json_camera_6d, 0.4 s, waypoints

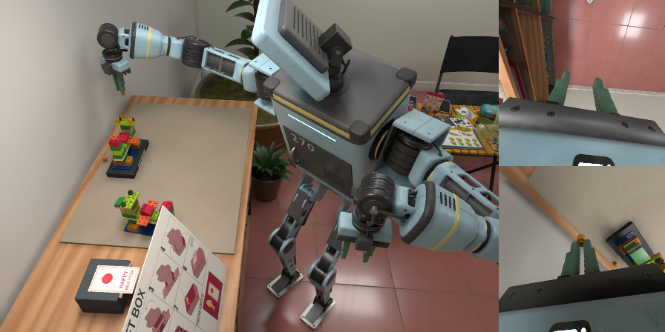R -501 -304 1453, -2 74 67, 82 40 -41, 9. L 253 212 893, -1 73 68, 98 14 -14, 40. Base. Camera 963, 1 -73 -68
{"right": {"position": [-0.501, -0.304, 1.453], "rotation": [0.569, -0.546, 0.615, 0.822, 0.396, -0.409], "gripper": 0.009}, "left": {"position": [0.253, 0.212, 0.893], "rotation": [0.201, -0.665, 0.719, 0.980, 0.145, -0.140], "gripper": 0.040}, "base": [0.000, 0.000, 0.000]}

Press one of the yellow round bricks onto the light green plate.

{"right": {"position": [-0.461, -0.237, 1.333], "rotation": [0.848, -0.348, 0.399, 0.529, 0.588, -0.612], "gripper": 0.007}, "left": {"position": [0.253, 0.212, 0.893], "rotation": [0.201, -0.665, 0.719, 0.980, 0.145, -0.139], "gripper": 0.039}, "base": [0.000, 0.000, 0.000]}
